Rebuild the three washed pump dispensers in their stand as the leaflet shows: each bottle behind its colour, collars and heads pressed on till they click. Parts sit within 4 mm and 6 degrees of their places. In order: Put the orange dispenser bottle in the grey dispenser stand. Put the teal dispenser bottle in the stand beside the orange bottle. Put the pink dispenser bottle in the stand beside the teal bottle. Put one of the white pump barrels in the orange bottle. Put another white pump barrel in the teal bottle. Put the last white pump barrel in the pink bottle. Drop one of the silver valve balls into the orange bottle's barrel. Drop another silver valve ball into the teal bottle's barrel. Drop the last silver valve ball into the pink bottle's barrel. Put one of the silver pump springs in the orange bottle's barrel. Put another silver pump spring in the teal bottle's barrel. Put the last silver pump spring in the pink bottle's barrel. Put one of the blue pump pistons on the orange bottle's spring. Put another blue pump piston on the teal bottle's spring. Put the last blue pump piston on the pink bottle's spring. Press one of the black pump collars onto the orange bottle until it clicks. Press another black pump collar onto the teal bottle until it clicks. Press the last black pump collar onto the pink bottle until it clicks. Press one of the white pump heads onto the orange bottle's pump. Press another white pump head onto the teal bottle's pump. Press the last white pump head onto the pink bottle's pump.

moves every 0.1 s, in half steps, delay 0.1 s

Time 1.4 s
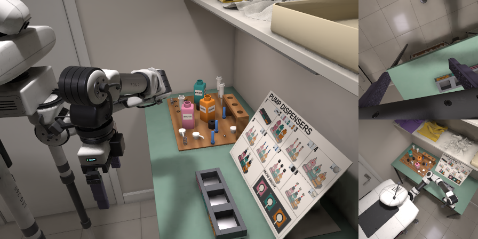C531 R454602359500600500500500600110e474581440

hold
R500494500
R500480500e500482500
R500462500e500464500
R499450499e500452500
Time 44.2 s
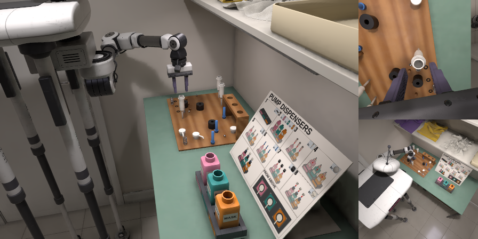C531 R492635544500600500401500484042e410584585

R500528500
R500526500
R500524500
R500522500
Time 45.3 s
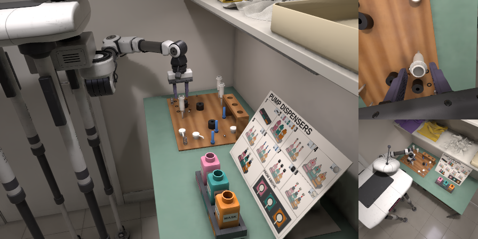C531 R492643544500600500401500484042e410588585

hold
hold
hold
hold
R500500500500500500493
R500500500500500500504
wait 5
R499478496
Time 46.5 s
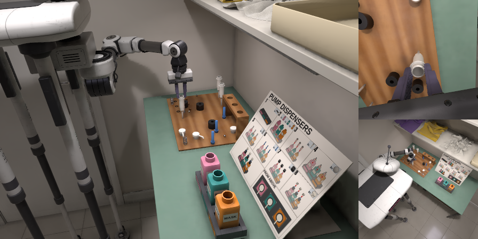C531 R492643544500600500401500484023e410588585

R498456489
R495446462
R491456433
R488466406
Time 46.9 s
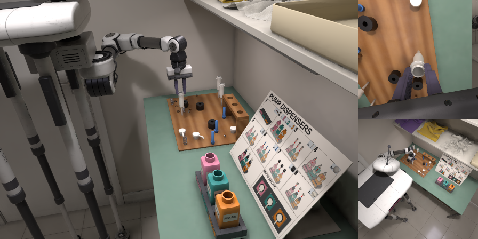C531 R491636541500600500401501484023e412584585

R486476392
R485478385
R485480385
R485480385
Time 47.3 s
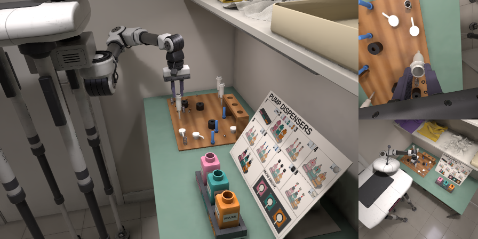C531 R488630520501600501401501484023e423577583

R485480385
R485480385
R483480383e610472452
R485480385e619488444
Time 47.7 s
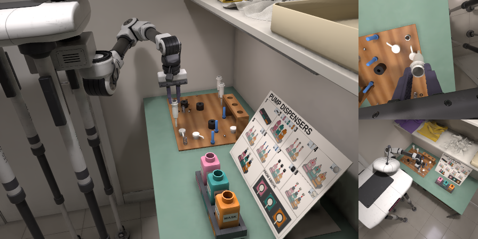C531 R484626494501600501401501484023e447566574

R486480383e625500433
R486480383499500501500e623502418
R486480383e622510406
R490480385e606496396
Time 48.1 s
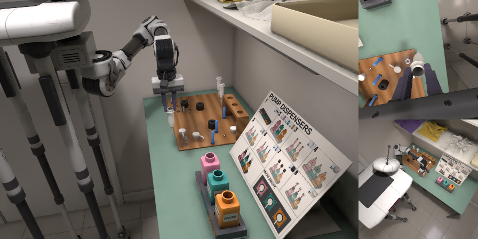C531 R481622473500600501401500484023e466566562

R496480385e595496390
R506480384e584500384
R514480385e568496382
R525480388e551488386
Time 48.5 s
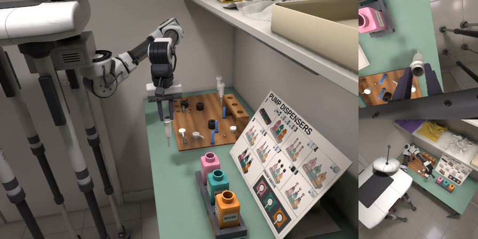C531 R480618449500600501401500484023e486566540

R534478391e550510388
R545480395e542520392
R553482398
R564482404
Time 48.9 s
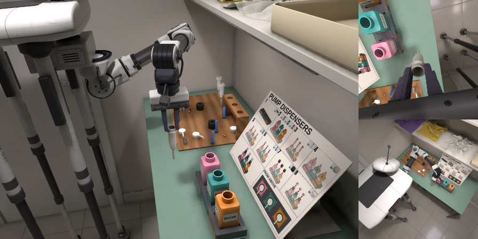C531 R487613424499600500401500484023e498567511

R571480409
R581482413
R585482418
R586482419500500497500
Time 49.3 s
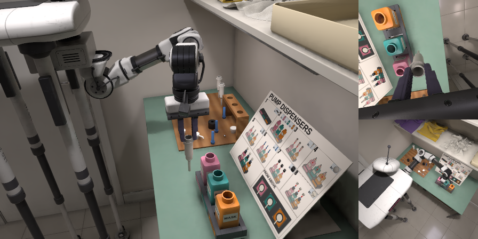C531 R499610407499600500401499484023e499566497

R586482419
R583488422
R577496430
R553520455e489512443
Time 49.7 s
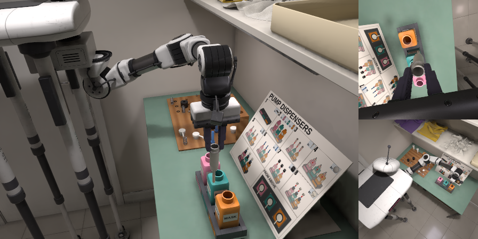C531 R515606390499600501401499484023e497567477

R527544479e500516482
R511562498
R504562502
R503554503
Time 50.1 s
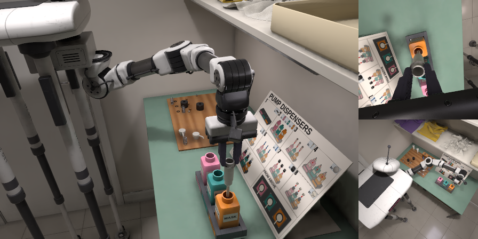C531 R522614384500600500401500484023e497570470

R500538500
R500520500
hold
hold
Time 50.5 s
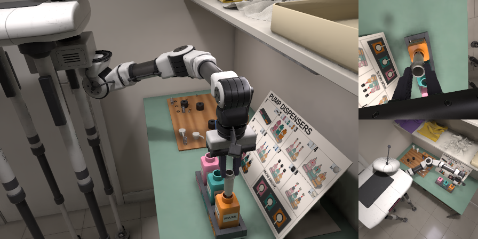C531 R522622384500600500401500484023e498574471

hold
R499512501
R499524501
R499526501
R500518500
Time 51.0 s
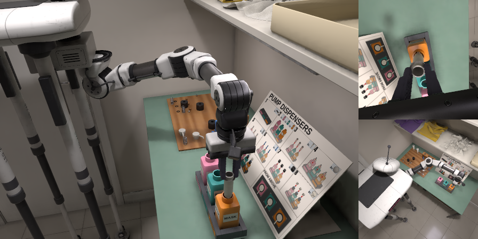C531 R522624384500600500401500484023e499575471

R500514500
R500512500
hold
hold
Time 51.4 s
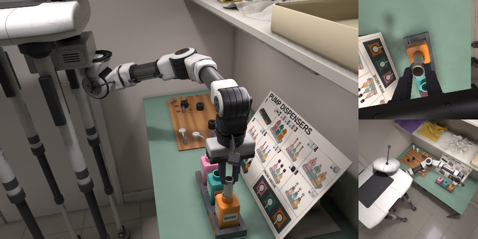C531 R522628384500600500401500484023e499577472

hold
R500520500
R500540500
R501552501
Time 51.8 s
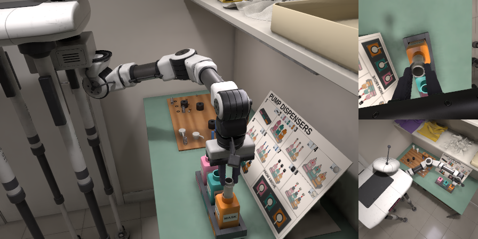C531 R522630384500600500401500484023e499577472

R500546500
R500536500
R500522500
R500512500
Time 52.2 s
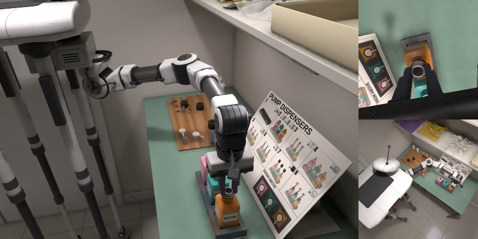C531 R522639384500600500401500484023e500582472

hold
hold
R500500500500500500511
hold
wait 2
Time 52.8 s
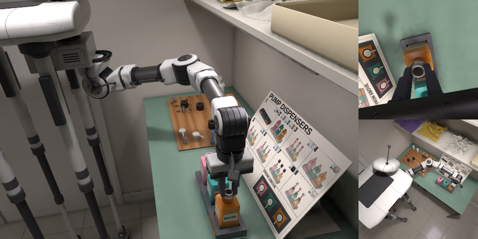C531 R522640384500600500401500484023e501582473

hold
hold
R500498500
R500480506
R502460517
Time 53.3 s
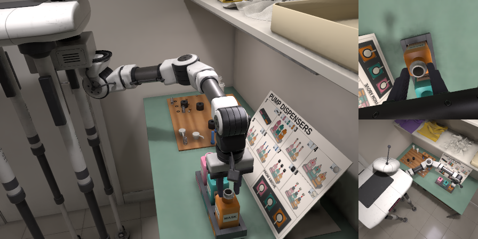C531 R522639384500600500401500484034e501582473

R505458547
R509472575500500500508
R512488603
R513496615
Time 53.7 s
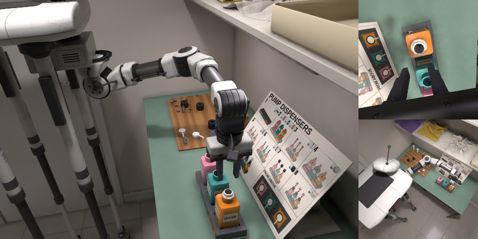C531 R524632395501600500401501484034e502578481

R512498621
R512498621
R512498621
R512500621
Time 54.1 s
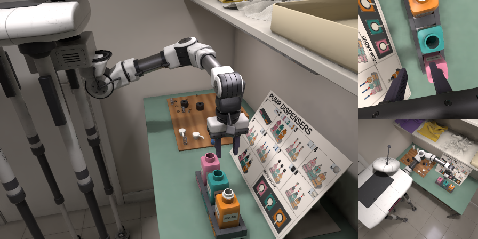C531 R527632420501600500401501484042e502576505

R514500622
R514500622
R514500622
R512500621
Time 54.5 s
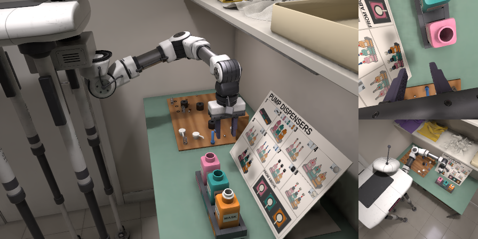C531 R530632445501600500401501484042e496576527

R512500621
R512500621
R514500622
R512500621
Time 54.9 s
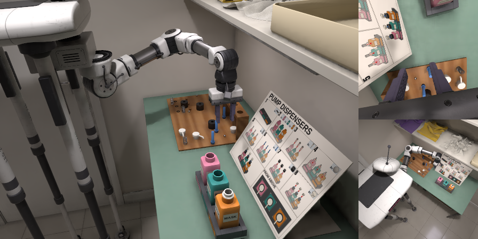C531 R532632469501600500401501484042e487576545

R512500621
R512500621
R515500621
R515500621
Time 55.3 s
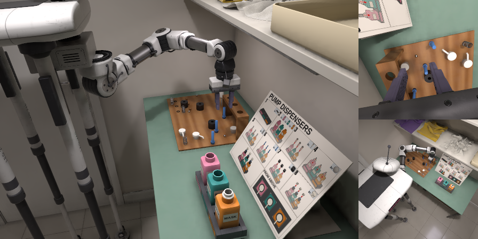C531 R535632494501600500401501484042e475578560

R514500622e448516544
R512500621
R512500621
R512500621
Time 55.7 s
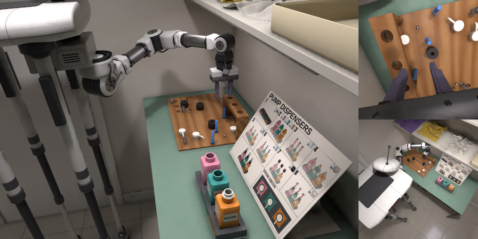C531 R538632519501600500401501484042e464581569

R512500621
R514500622
R514500622
R512500621
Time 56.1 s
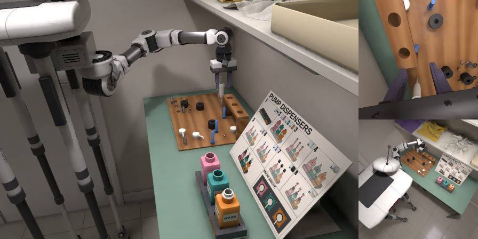C531 R541632544500600500401500484042e457582574

R512502621
R513504615
R510516591
R507524558
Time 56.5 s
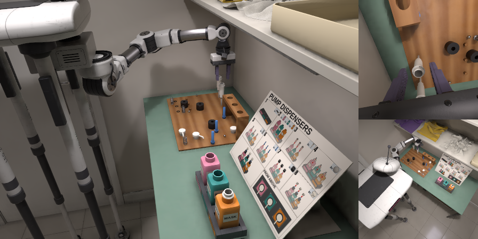C531 R544632567500600500401500484042e454584576

R503520527
hold
R500500500
hold
R500502500
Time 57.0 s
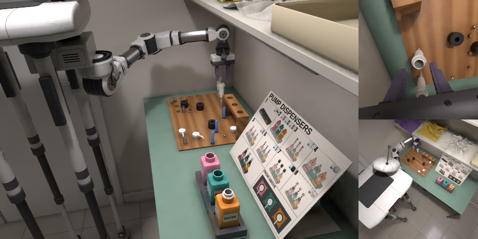C531 R545635573500600500401501484042e454585576

R499512499
R499522499
R499526499
R499524499
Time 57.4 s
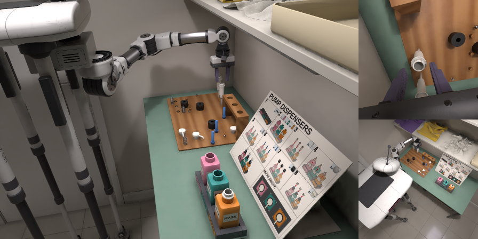C531 R545638573501600501401501484042e454586576

R500522500
R500520500
R500514500
hold
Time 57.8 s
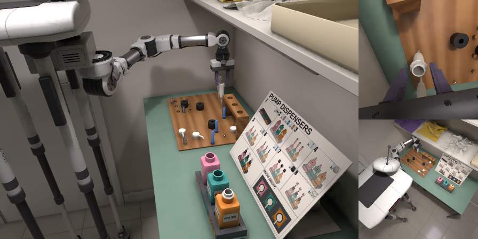C531 R544643573501600500401501484042e453589577

R500500500
R500498500500500500474
hold
hold
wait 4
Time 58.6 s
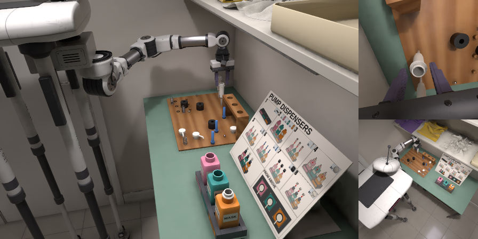C531 R544643573501600500401501484042e453589577

hold
hold
hold
hold
R500500500500500500504
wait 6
R500478497
R497454494
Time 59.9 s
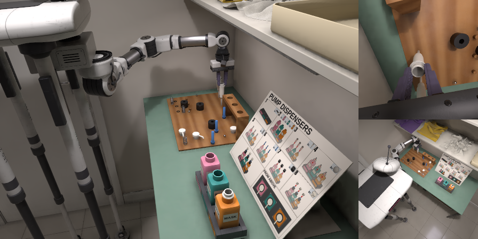C531 R544643573500600500401501484023e453589577

R491440481
R481442464
R470450440
R461458424499500501500
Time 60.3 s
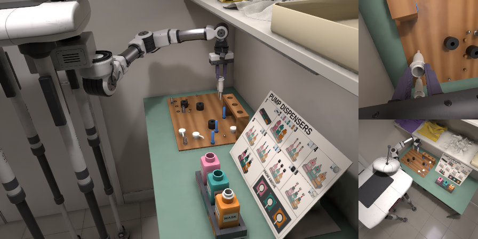C531 R542631567501600501401501484023e452584577

R454468410
R448476401
R447480397
R447482394
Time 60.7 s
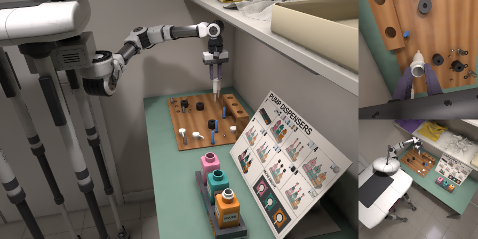C531 R532625549501600501401501484023e447579578

R447484394
R447486394
R449484395e509490495
R449484395e516488491
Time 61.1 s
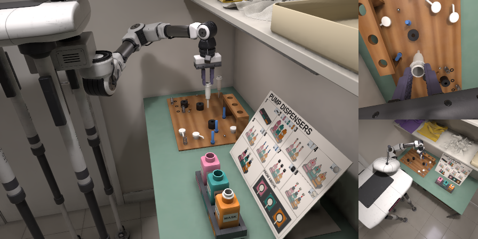C531 R521622528501600501401501484023e445575577

R447484394e520482487
R447484394e524472481
R447484394
R450484394
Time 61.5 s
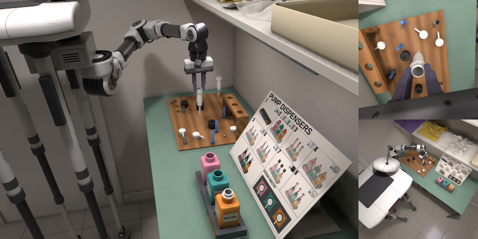C531 R510619507501600501401501484023e449571575

R456484392
R462484389e566486457
R470484387e582498447
R479484384e584490435
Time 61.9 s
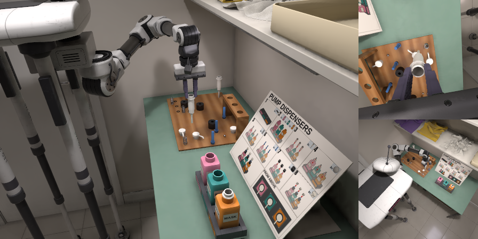C531 R501615485500600501401501484023e458565567

R490484385e589492422
R497484384e589502414
R509484384e581496405
R518486386
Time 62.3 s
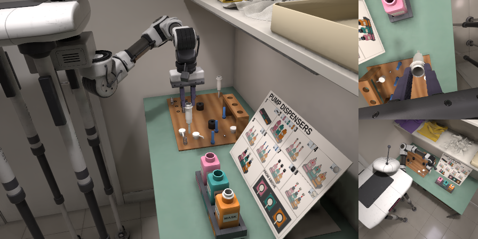C531 R499612462500600501401500484023e477564552

R528484388e566496397
R535486390e566516394
R544488390e555514391
R546488393
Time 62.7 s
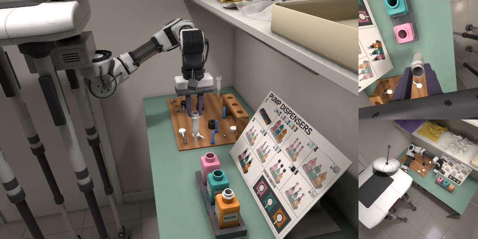C531 R504609439500600501401500484023e491564531

R549486393
R549486396
R549492399
R546500407
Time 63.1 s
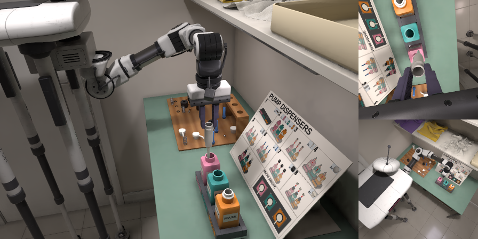C531 R514606417499600501401500484023e497564508

R530522438
R514546474
R506562497
R503562503
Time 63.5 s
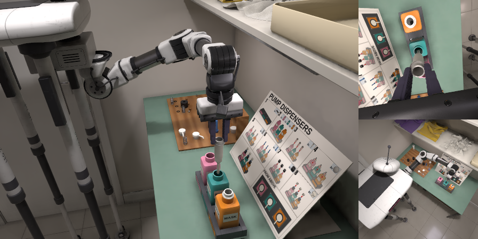C531 R518612406500600500401500484023e499566494

R501552501
R500538500
R500520500
hold
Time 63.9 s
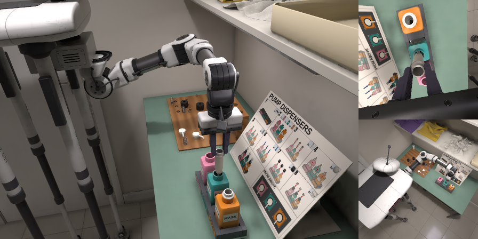C531 R519622406500600500401500484023e501571495

hold
R499512501
R499524501
R499526501
R500518500
